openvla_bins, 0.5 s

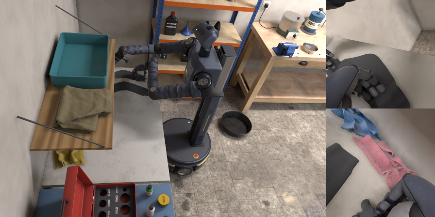R -429 -268 2034, -26 72 64, -78 23 -59, 0, tips 13 37 125, 17 50 125, 4 49 125, -13 47 122, -27 49 110. L -186 -268 2095, -13 67 73, 90 39 -19, 50, tips 15 -14 124, 21 -79 125, 4 -80 125, -13 -80 122, -28 -82 109. Base. Camera 2204, 13 -67 -73

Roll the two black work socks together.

128 128 128 128 128 128 0 128 128 128 128 128 128 128 128 128 128 128 128 128 128 128 127 132 132 127 128 128 134 128 128 128 128 128 128 128 128 128 128 128 128 128 128 128 128 128 128
